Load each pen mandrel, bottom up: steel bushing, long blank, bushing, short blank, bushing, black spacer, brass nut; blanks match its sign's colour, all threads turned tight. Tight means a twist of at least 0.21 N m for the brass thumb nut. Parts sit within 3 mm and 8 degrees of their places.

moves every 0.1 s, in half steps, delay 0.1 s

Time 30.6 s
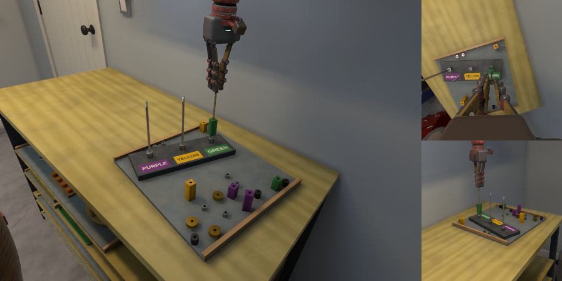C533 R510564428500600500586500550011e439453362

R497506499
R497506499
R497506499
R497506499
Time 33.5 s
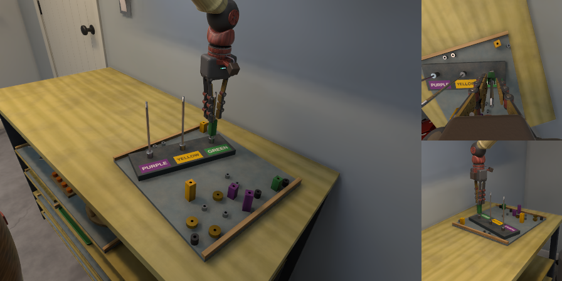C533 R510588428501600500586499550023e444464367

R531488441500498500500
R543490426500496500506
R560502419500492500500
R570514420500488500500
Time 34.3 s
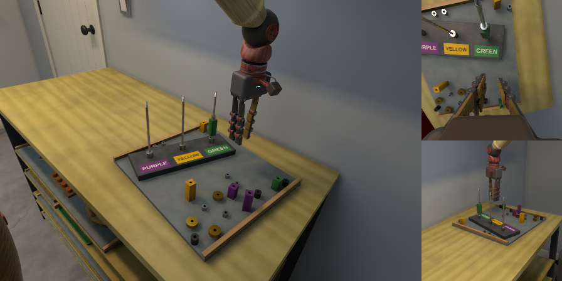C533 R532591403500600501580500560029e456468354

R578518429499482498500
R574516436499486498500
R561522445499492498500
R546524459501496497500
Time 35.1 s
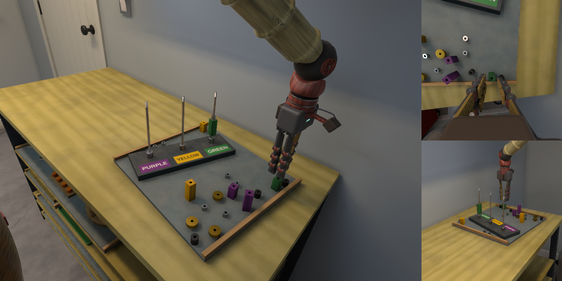C533 R557600383500600501571500570029e470483344

hold
hold
R497510499
R497524499499498498500
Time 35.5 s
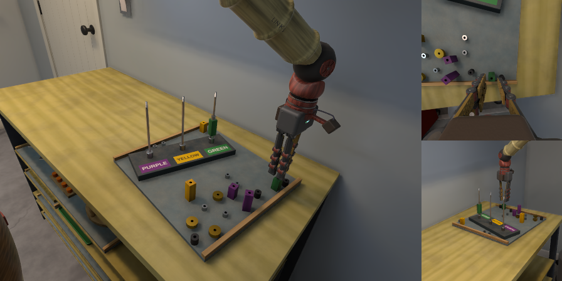C533 R557601383500600500571500570029e470484345

R495534498
R496530500499500498485
R496524500
R497514499
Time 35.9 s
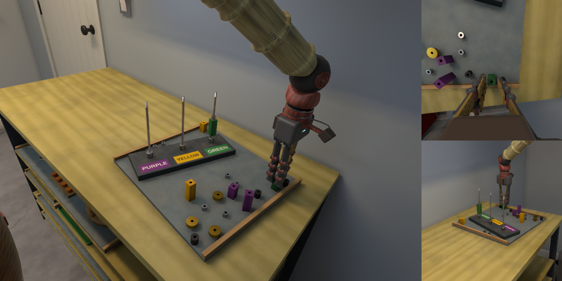C533 R557608383501600499571500571029e471488345

R497504499
hold
hold
hold
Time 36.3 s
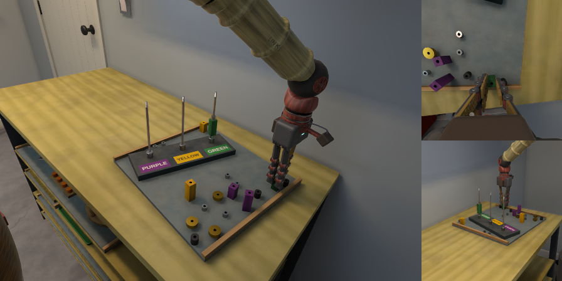C533 R557609383501600499571500571019e472489346

hold
R497496499500500500494
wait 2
R494474501
R488452507
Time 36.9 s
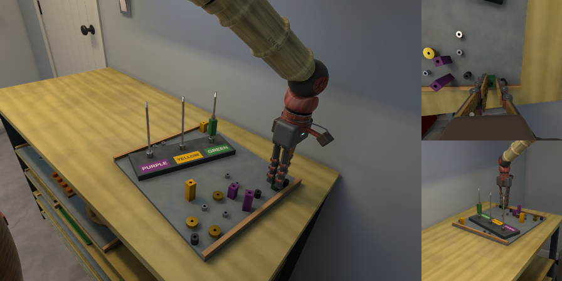C533 R557609383501600499571500571019e472489346

R473424522
R455414534501502502500
R446410546500506500500
R440414552501508502500
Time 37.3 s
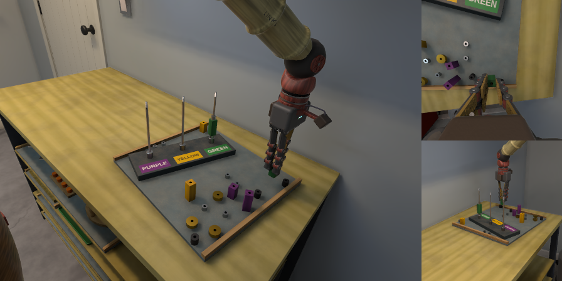C533 R552598387501600500571499570019e467479347

R437420556499510503500
R437420556501512502500
R437420556501514502500
R436420554501516502500
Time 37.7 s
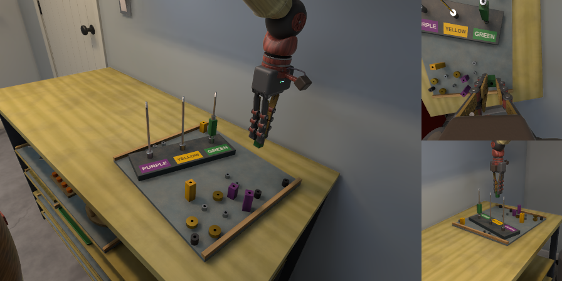C533 R540582398501600500576499565019e457466350

R436420554499516503500
R437422556501514502500
R437428556501512502500
R440438556500512500500
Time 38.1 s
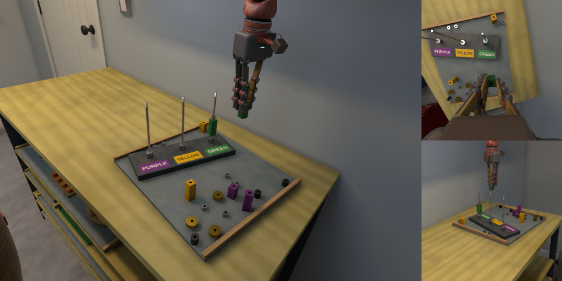C533 R527566409501600500582499557019e448455353

R442456557500510500500
R444474561501506502500
R450492555501504502500
R462498546
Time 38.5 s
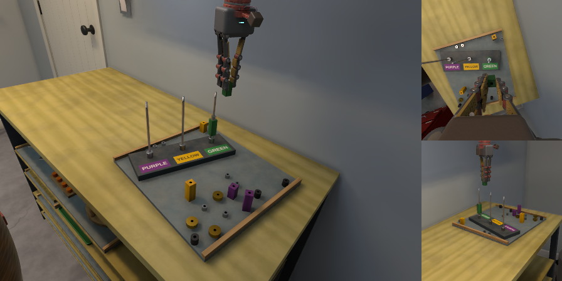C533 R516557421501600500586499551019e440450357

R473502529
R482500517
R491498505
hold
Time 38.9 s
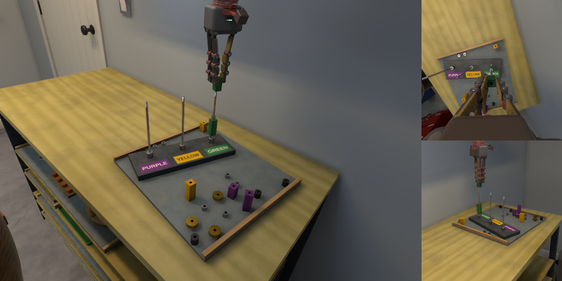C533 R510558428500600500586500550019e438451361

hold
hold
R497498499
R497500499499500498500
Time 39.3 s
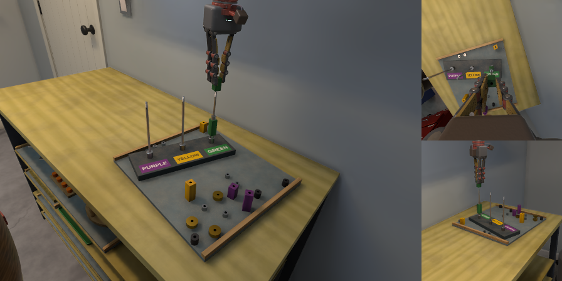C533 R510558428500600501586500550019e438451361

R496502497498500497500
R496504497
R496506497
R497506499
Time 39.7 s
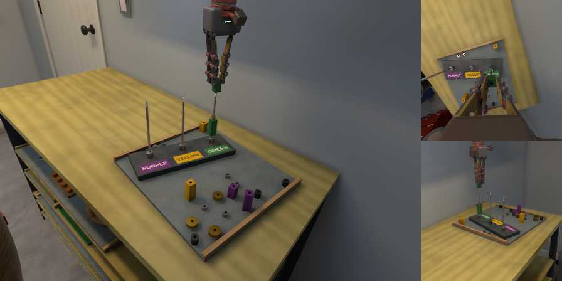C533 R510559428502600500586499550019e437451361

R497508499
R497506499
R496508497
R496506497
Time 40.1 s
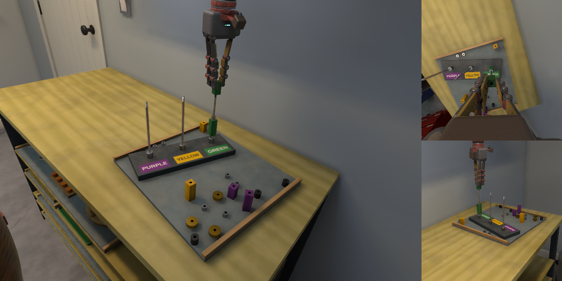C533 R510561428502600500586499550019e438452362

R496506497
R497506499
R497506499
R497504499
